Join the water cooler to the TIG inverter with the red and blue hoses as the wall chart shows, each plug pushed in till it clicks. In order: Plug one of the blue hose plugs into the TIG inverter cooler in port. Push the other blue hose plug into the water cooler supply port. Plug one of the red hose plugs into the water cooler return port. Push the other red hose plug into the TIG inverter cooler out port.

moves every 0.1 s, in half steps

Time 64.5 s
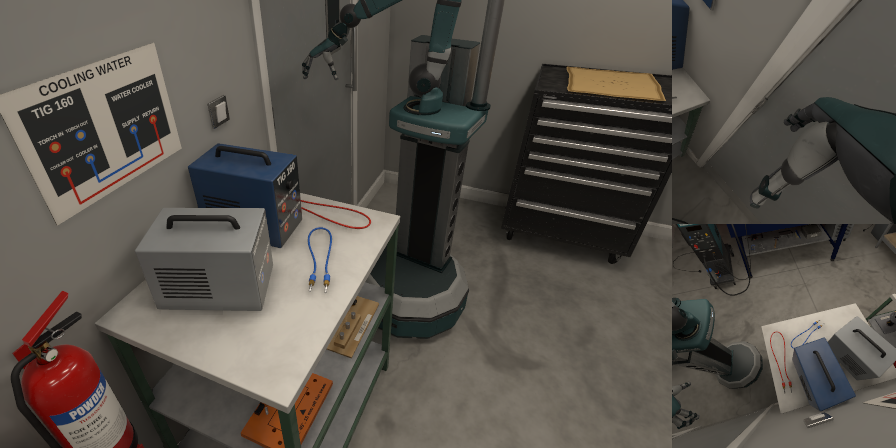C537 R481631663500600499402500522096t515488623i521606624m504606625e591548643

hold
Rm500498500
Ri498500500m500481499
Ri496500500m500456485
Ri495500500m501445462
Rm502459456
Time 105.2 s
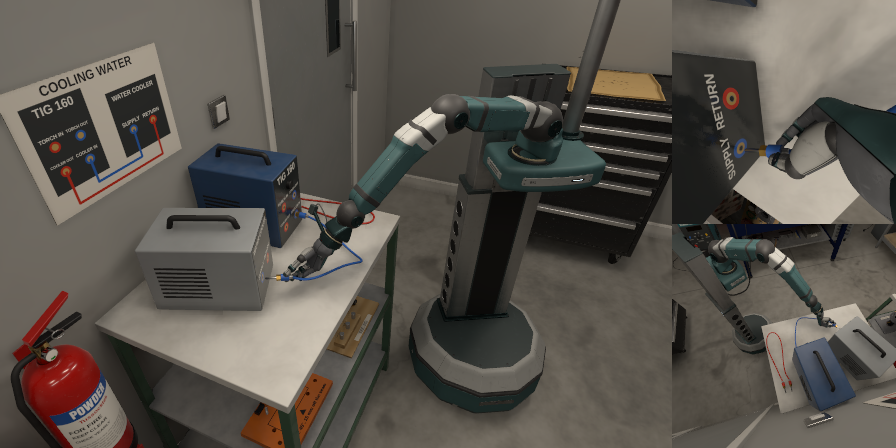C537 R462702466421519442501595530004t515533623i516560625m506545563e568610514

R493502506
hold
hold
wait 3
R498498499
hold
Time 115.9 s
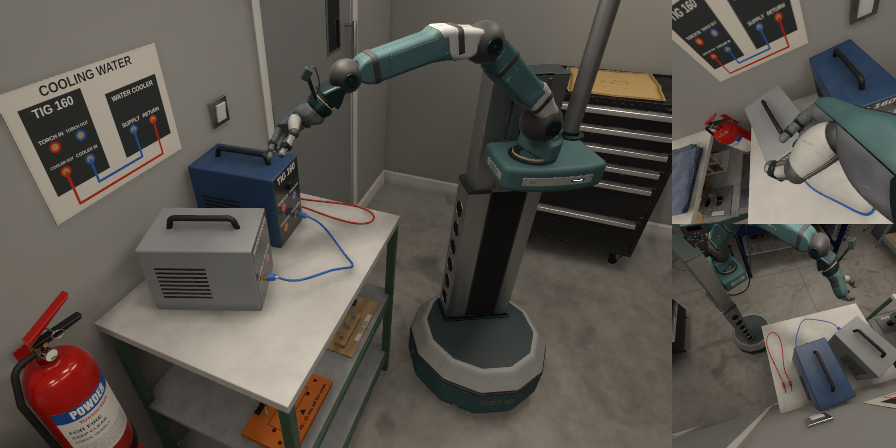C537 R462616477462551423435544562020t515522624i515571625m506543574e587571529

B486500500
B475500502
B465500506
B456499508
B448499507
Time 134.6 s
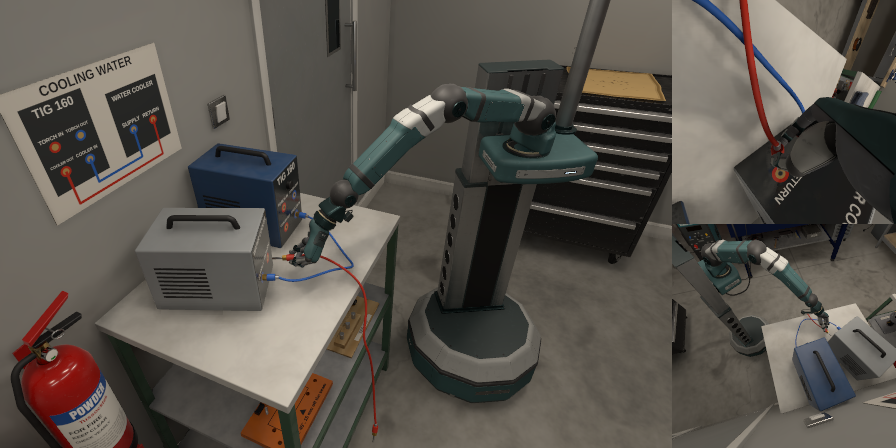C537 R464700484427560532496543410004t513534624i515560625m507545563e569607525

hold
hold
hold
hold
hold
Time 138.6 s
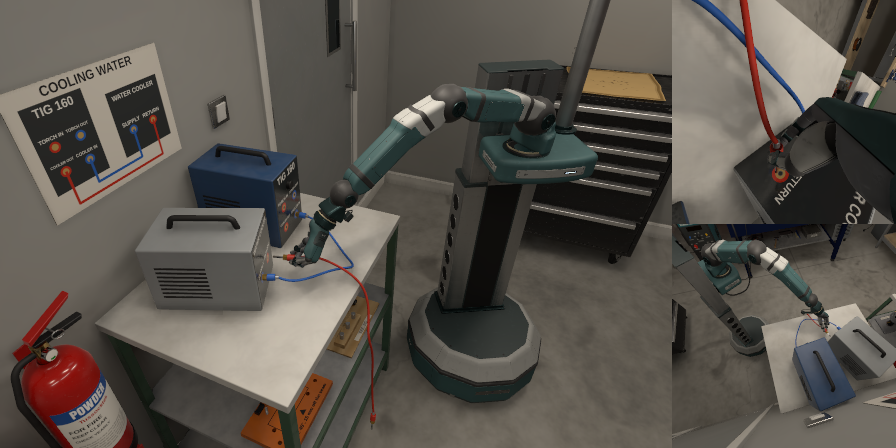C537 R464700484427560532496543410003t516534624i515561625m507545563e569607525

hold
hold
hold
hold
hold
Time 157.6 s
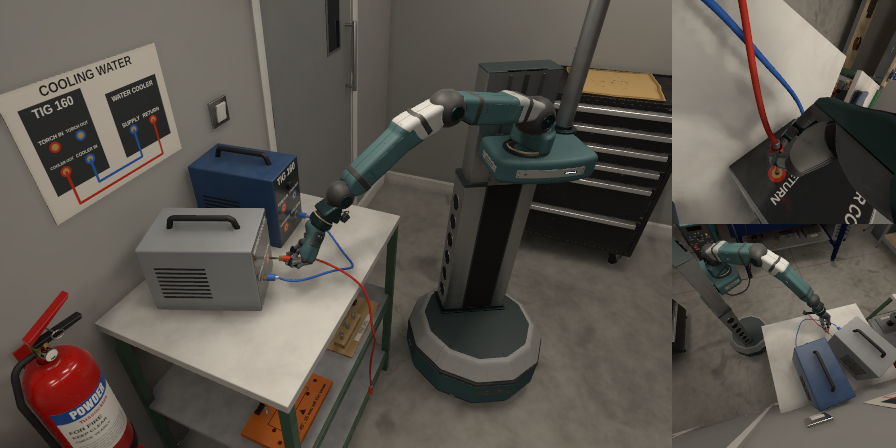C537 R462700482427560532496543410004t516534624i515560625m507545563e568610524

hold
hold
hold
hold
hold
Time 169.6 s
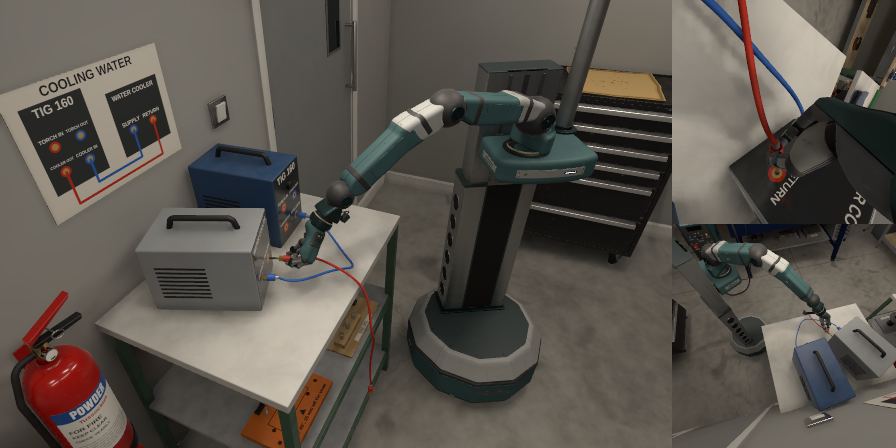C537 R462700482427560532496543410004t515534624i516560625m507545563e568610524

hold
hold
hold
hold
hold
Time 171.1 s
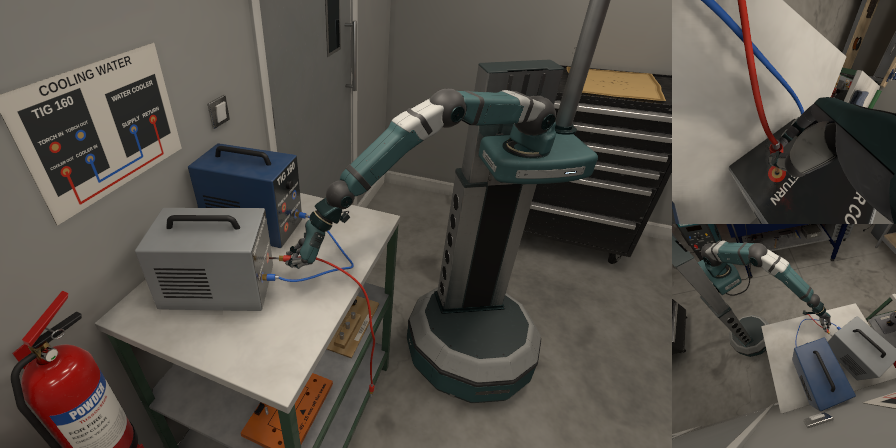C537 R462700482427560532496543410004t515534624i516560625m507545563e568610524

hold
hold
hold
hold
hold
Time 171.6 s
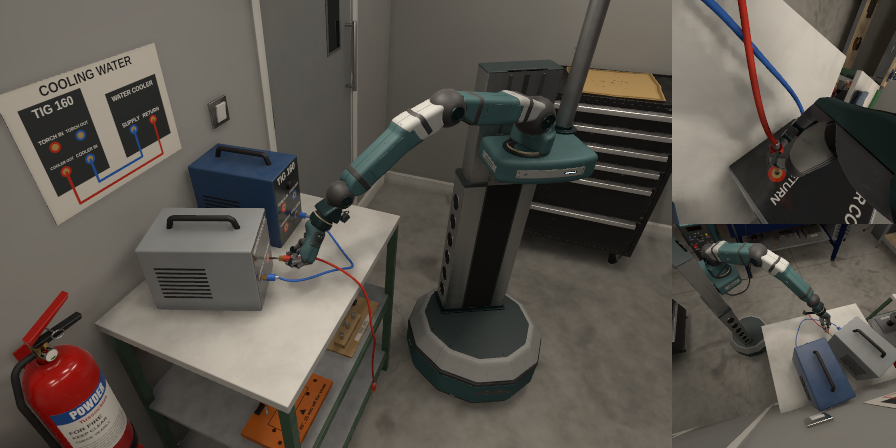C537 R462700482427560532496543410004t515534624i516560625m507545563e568610524

hold
hold
hold
hold
hold
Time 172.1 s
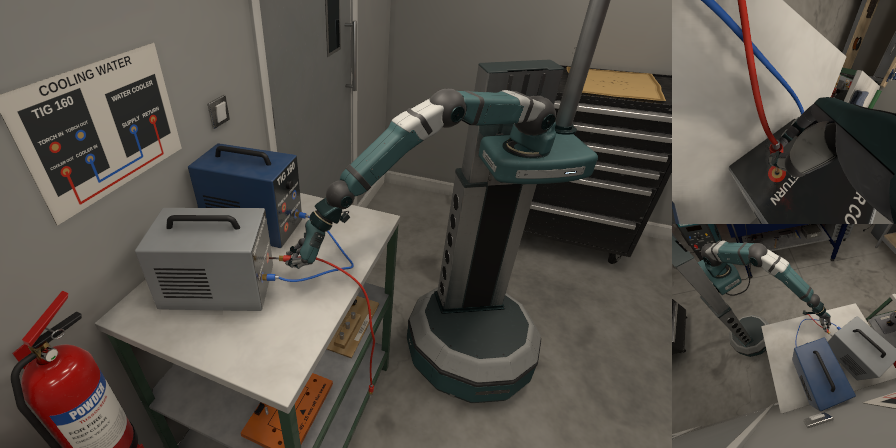C537 R462700482427560532496543410004t515534624i516560625m507545563e568610524

hold
hold
hold
hold
R498502499
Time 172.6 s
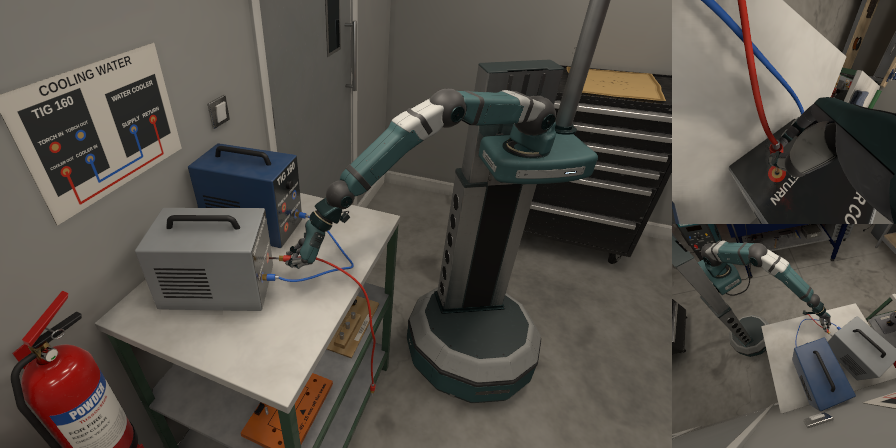C537 R462700482427560532496543410004t515534624i516560625m507545563e568610524

R496502498
R496502498
hold
R496498500
R496498500
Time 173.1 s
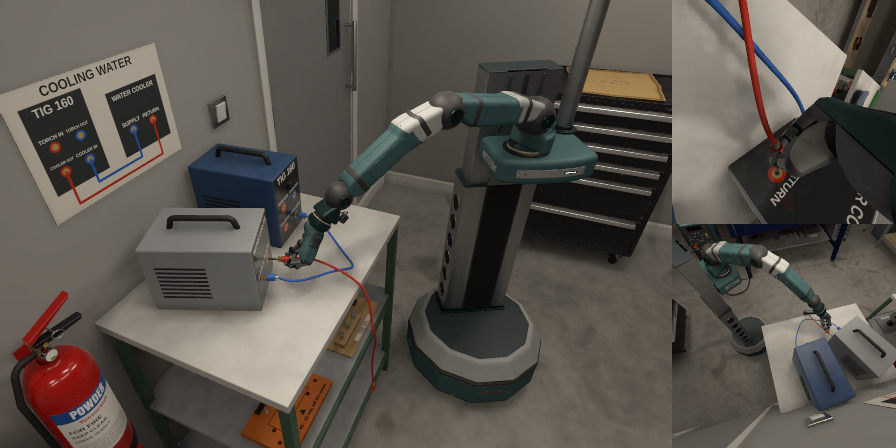C537 R461700482427560532496543410004t515534624i516560625m507545563e568612524

R496500500
R496500500
R494500499500500500500
R494500499
hold
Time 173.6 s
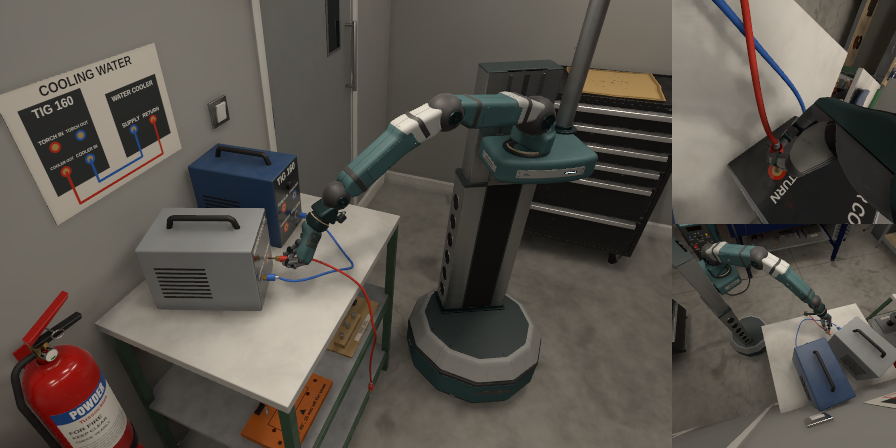C537 R459700482427560532496543410004t515534624i516560625m507545563e567613524

hold
R501500498
hold
hold
hold
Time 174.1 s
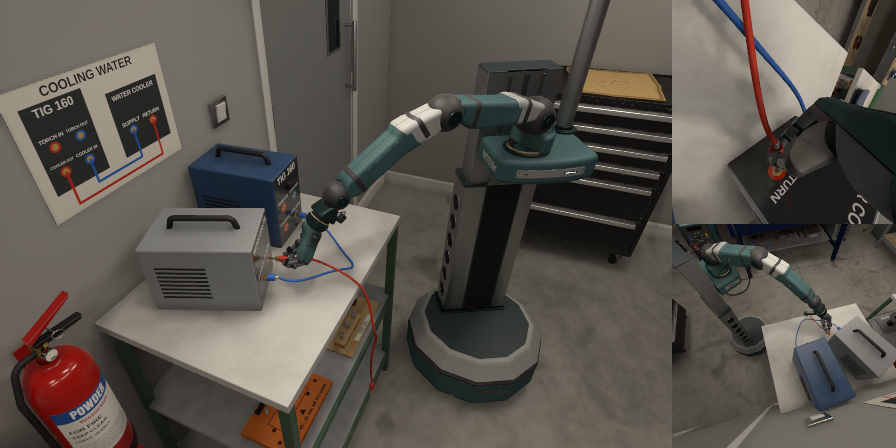C537 R459700482427560532496543410004t515534624i516560625m507545563e567613524

hold
hold
hold
hold
hold
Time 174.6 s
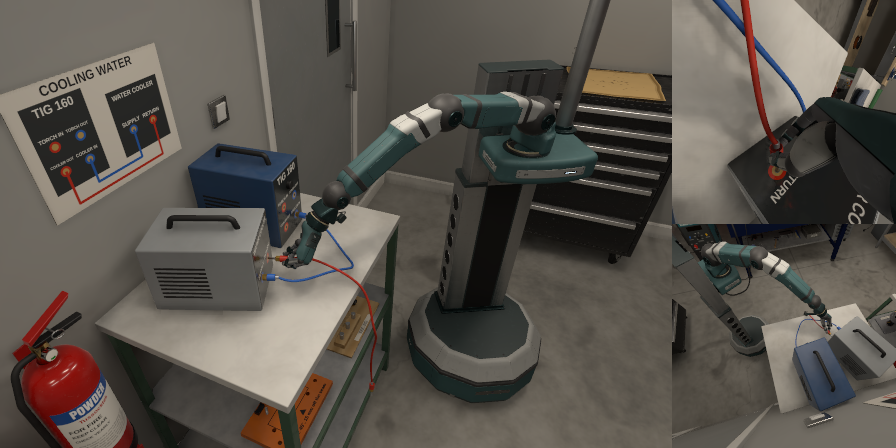C537 R459700482427560532496543410004t515534624i516560625m507545563e567613524

hold
hold
hold
hold
hold
hold
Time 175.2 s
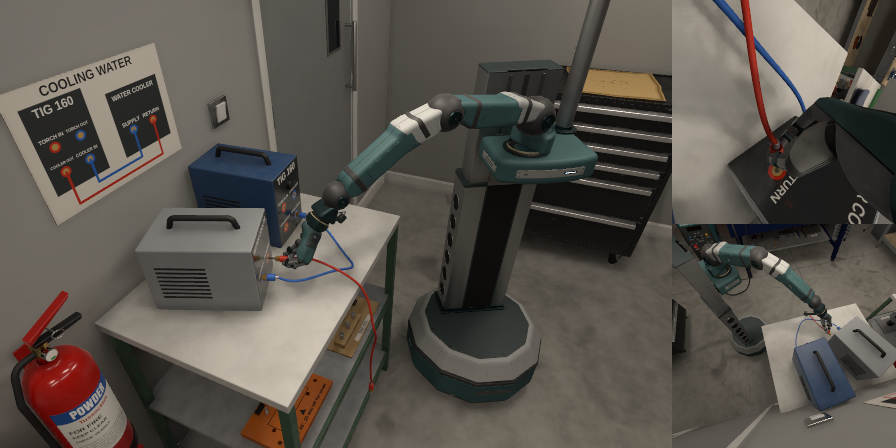C537 R459700482427560532496543410004t515534624i516560625m507545563e567613524

hold
hold
hold
hold
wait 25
R499500497
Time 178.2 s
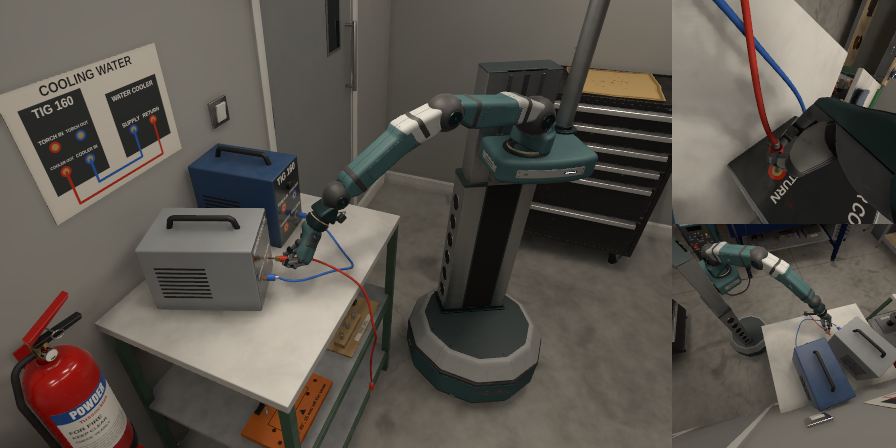C537 R459700482427560532496543410004t515534624i516560625m507545563e567613524

R496500498
R494500499
R491500500500500500500
R488500501
R483498503500502500500
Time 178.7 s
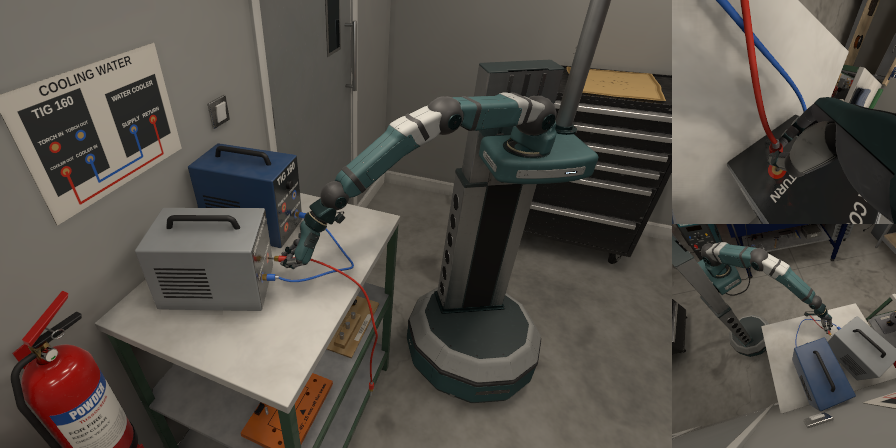C537 R458700482427560532496543410004t516534624i516560625m507545563e567615524

R480498504
R481500503
hold
R490500502
hold
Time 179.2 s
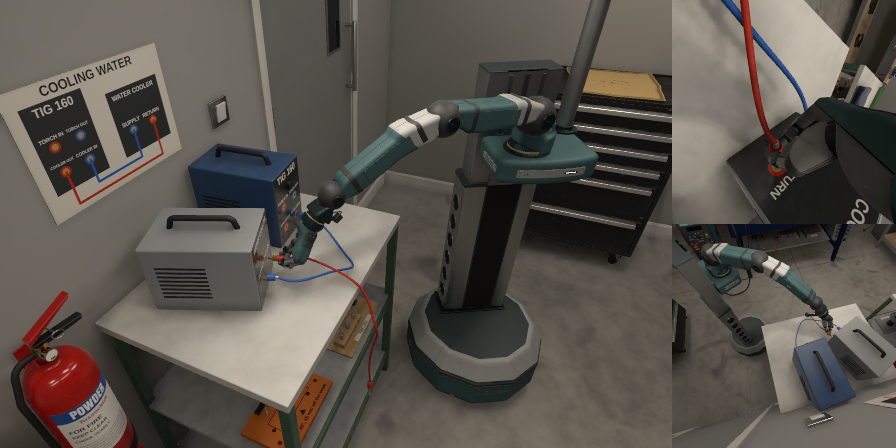C537 R457700483427560533495543410004t516533624i516560625m507545563e566618525

hold
hold
hold
hold
hold
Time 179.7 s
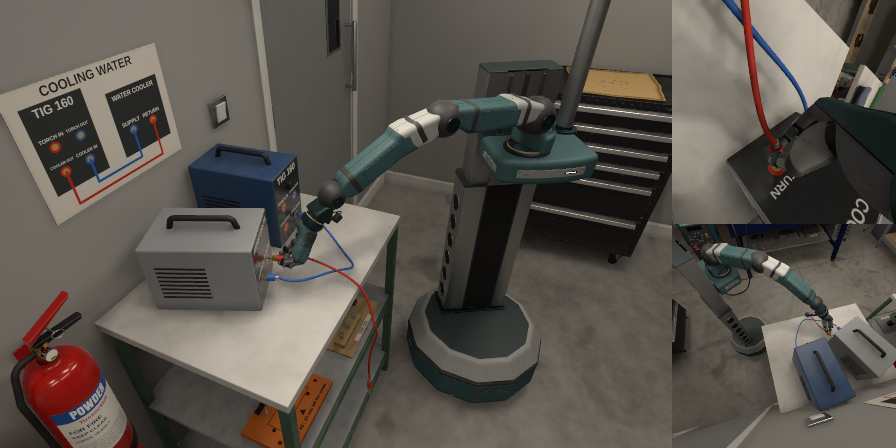C537 R456700483427560533495543410004t516533624i516560625m507545563e566618525

hold
hold
hold
hold
hold
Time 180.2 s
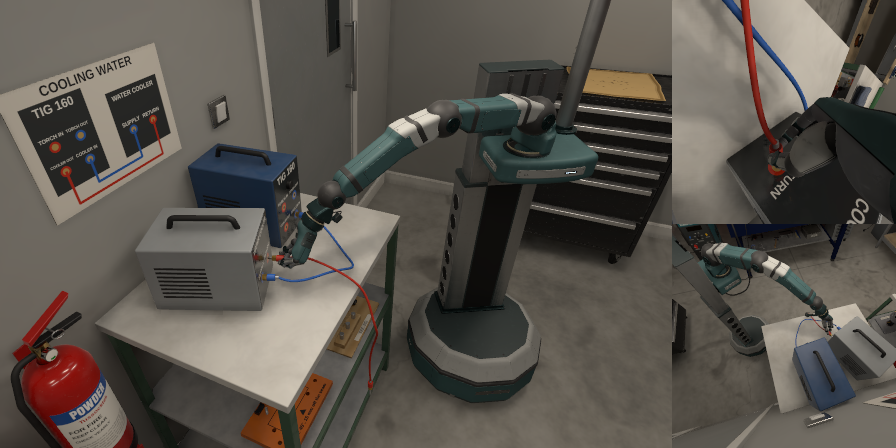C537 R456700483427560533495543410004t516533624i516560625m507545563e566618525

hold
hold
hold
hold
R495500502t500533485i506468483
R502500501t500516495i503485495
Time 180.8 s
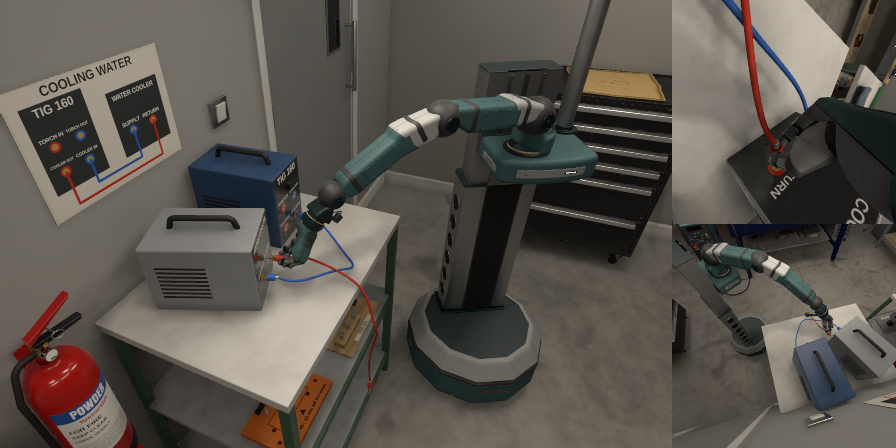C537 R457700483427560533495543410004t516533624i516560625m507545563e566617525

R502500501t500499500i500501500
R504500502t501498500i499502500
R510502502500500500500t501496500i499504500
R517504501t500506499i500496499m500499511
R521504503t500517496i502485496m500499509
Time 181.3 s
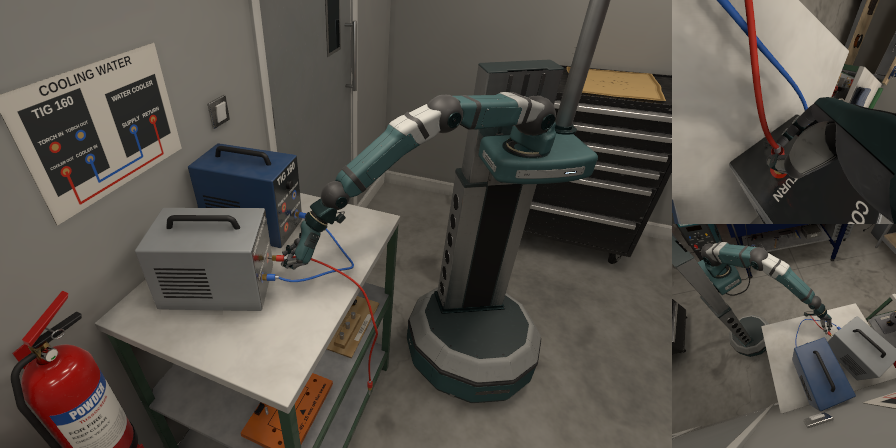C537 R459700483427560532495543410006t516532624i516562625m507543568e567614525

R517500501t501526491i504476491m500500504
R511500500t501518493i503482493m500500497
R504502500t501513496i502488496
Rt501515495i502486495m500500497
Rt501518493i503483493m500500497
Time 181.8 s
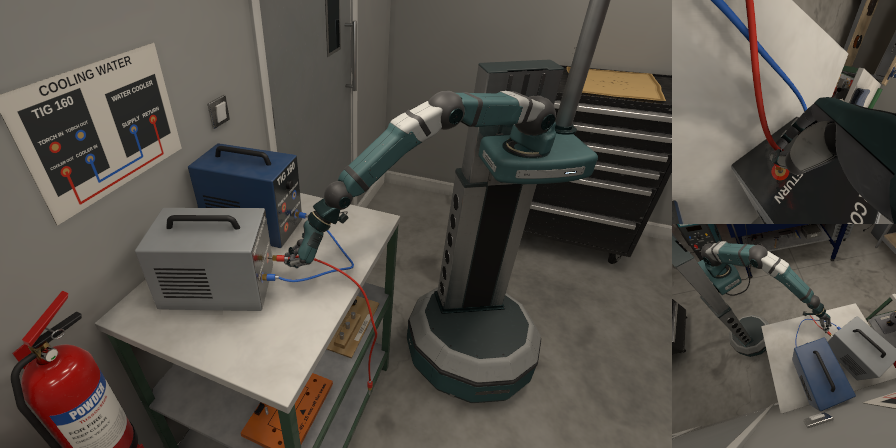C537 R461701483427560532495542410000t516538624i516558625m507544567e568612525

Rt502520492i504480492m500500497
Rt502521491i504479491m500500497
Rt502522491i502478490m500501498
Rt503522491
Rt505522491i502479490m500501499
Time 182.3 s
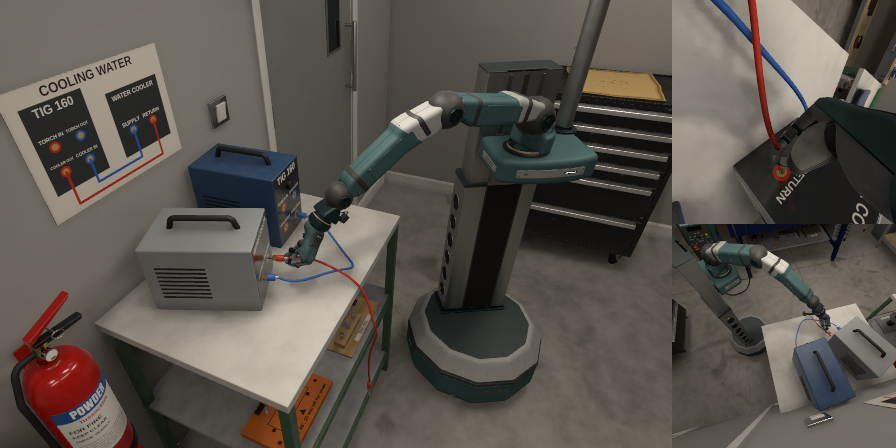C537 R461701484427561532495543410000t512539623i516556624m507544564e568612525

hold
hold
R497498497
R495498498
R490498498
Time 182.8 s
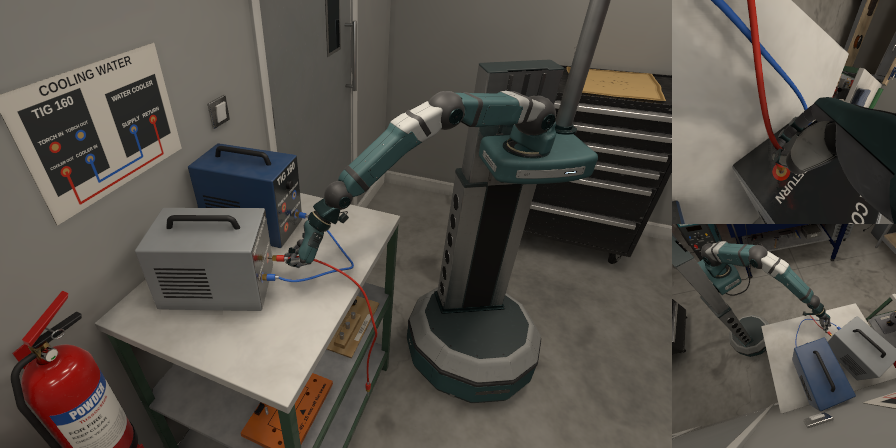C537 R461701484427561532495543410000t514540623i519555625m507545563e568612525

R486498498
R479498497
R477500496
R473498497
R470498498
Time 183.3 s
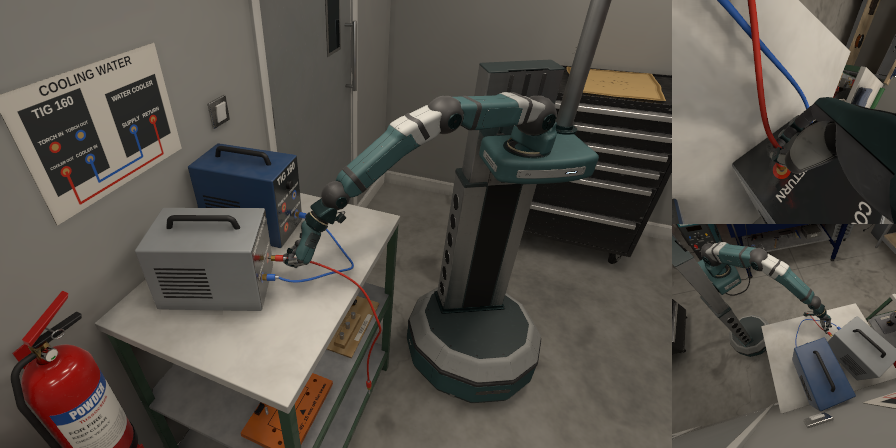C537 R459701484428561533495543410000t517540623i520554624m507545563e567615525

R469496497
R468496499
R470496500498500504500
hold
R481494498499500502500
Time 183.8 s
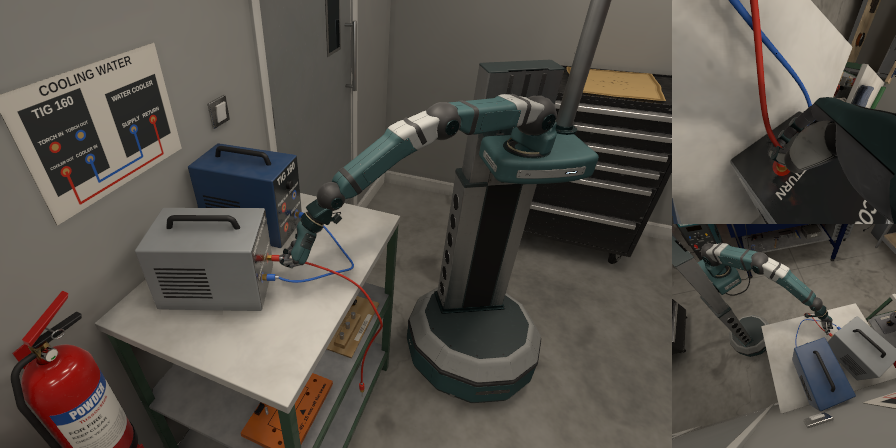C537 R456701484428561533495543410000t520540623i520552623m507545563e566620525

hold
hold
hold
hold
hold
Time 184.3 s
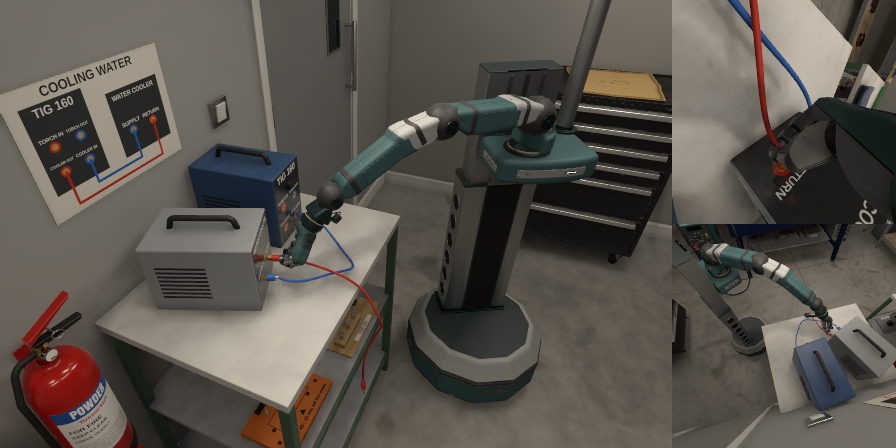C537 R456701484428561533495543410000t520540623i520552623m507545563e566620525

R492494499
R503494499
R507494499
R512494499
R510494498
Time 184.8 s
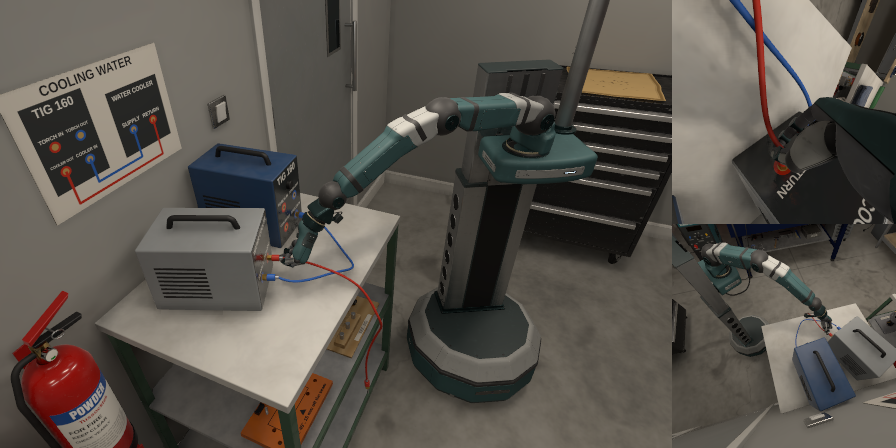C537 R457701484427560533495543410000t517542623i519553624m507545563e566616525

R509496495t501520491
R510494493i501481491
hold
Rt502521491
hold
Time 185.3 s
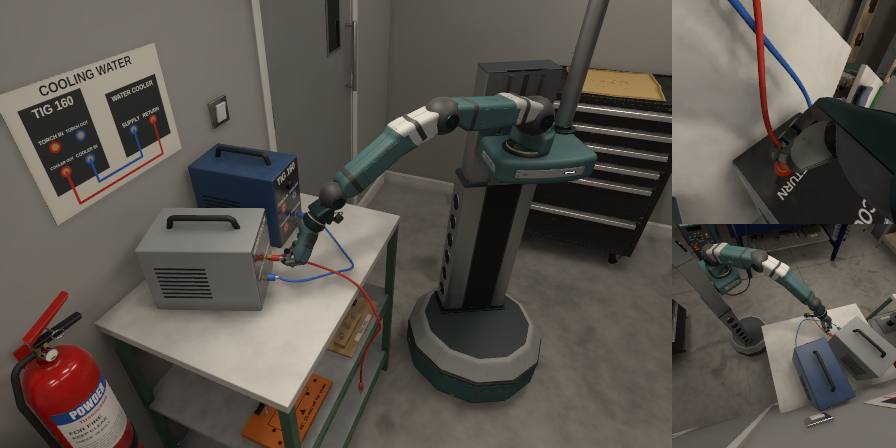C537 R457701484428561533495543410000t516541623i518552624m507545563e567616525

Ri503481490
R507494494i503480490
R506494496t503522490
hold
hold
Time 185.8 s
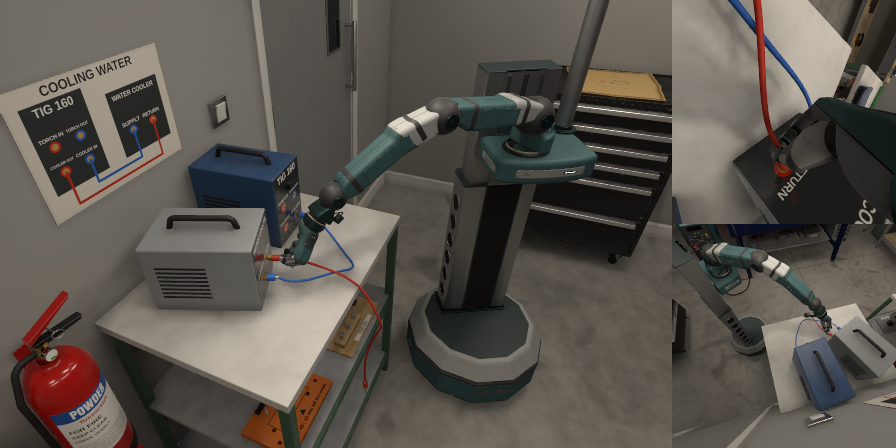C537 R457702484428561533495543410000t515541623i517552624m507545563e567616525

hold
hold
hold
hold
hold
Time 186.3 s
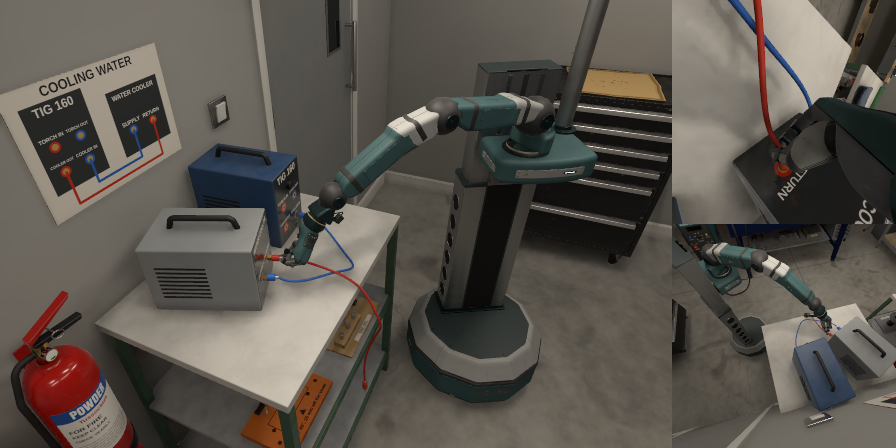C537 R457702484428561533495543410000t515541623i517552624m507545563e567616525

hold
hold
hold
hold
R500492496
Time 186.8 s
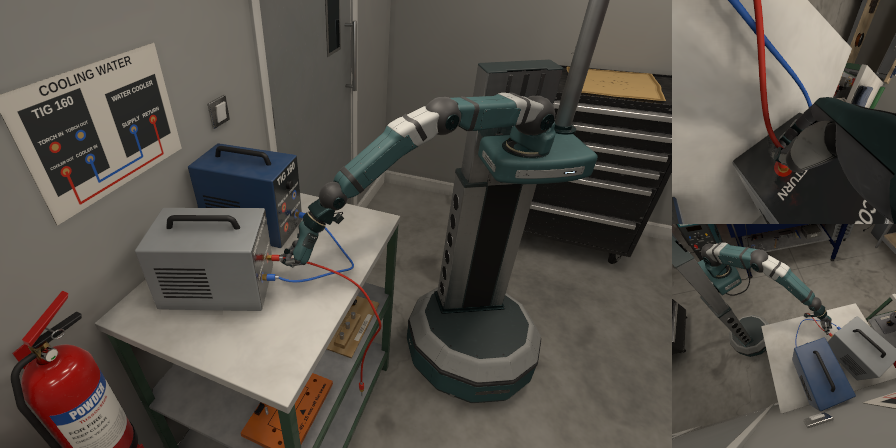C537 R457702484428561533495543410000t515541623i517552624m507545563e567616525

R495492496t502517493i502485493m500500501
R495492496t501501498i500500498m500498504
Rt500486501i499515501m500498506
R498490495t500482501i499518502m499499510
R502490495t499481501i499519502
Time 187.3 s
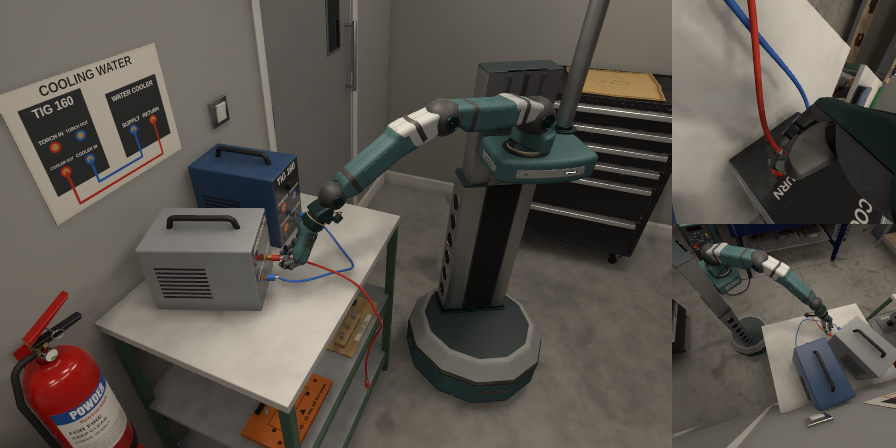C537 R457701483427560533495543410008t516531624i516564625m507543570e566617525

R510492498500498500500t499489501i499508501
R519488497t500497500
R535480500500498500500t500502500i500499500
R550470501500496500500i500498500
R571464508500496500500
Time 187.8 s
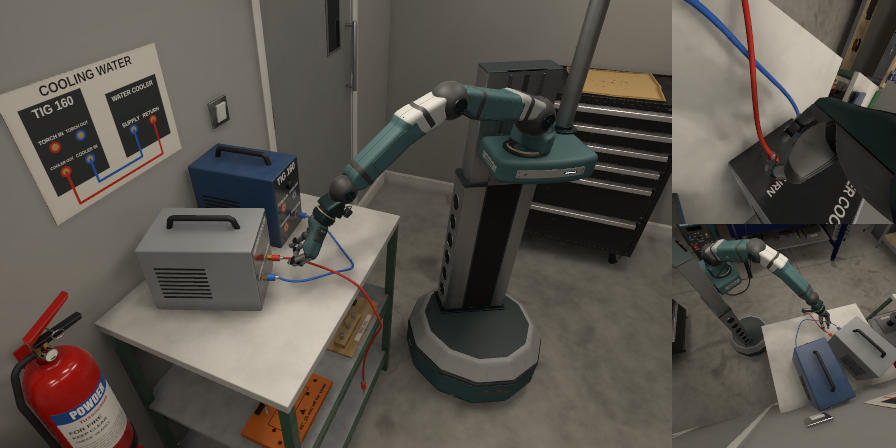C537 R466695483426560531497543410020t515523624i515571626m506543574e570605525

R588460518500496500500
R599462524503496499500
R602466526503494499500
R603476520503494499500
R606484512501492498500
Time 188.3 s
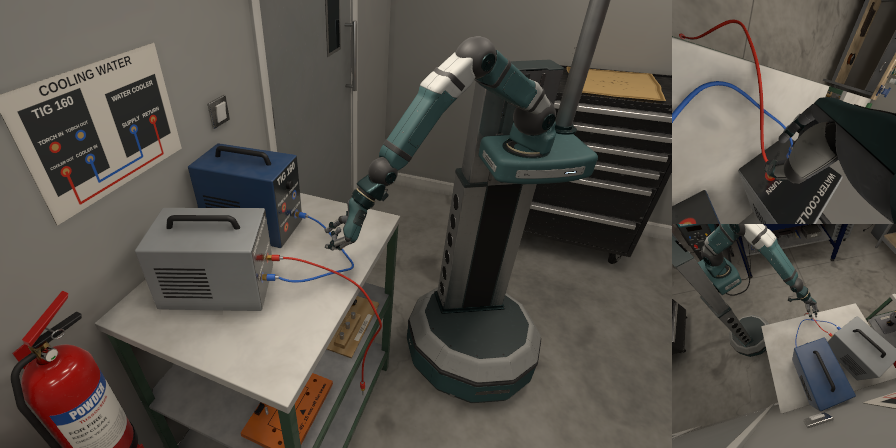C537 R493687488424559527502544410019t515523624i515571626m506543574e583580528

R607492506501490498500
R607498500503490499500
R607504495503488499500
R608508494503486499500
R609512492502486501500
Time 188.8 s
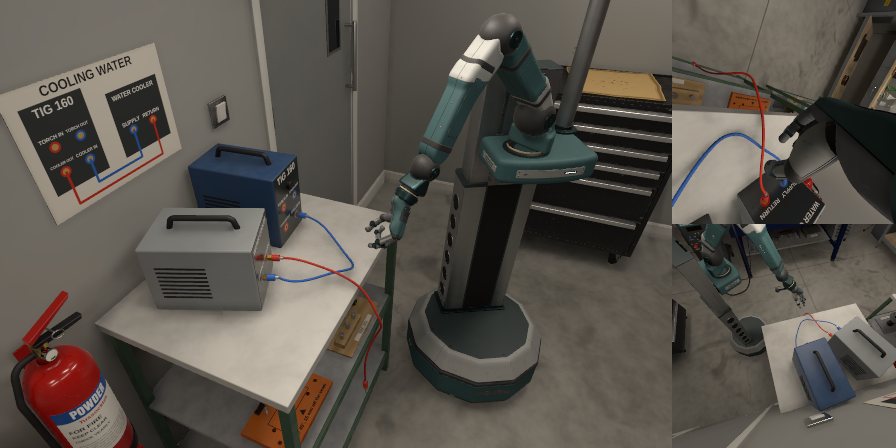C537 R522687488421558519512545411019t515523624i515571626m506543574e596568529

R608516489500484500500
R600532488502484501500
R593550487503484499500
R582568488503484499500
R568582491500486500500
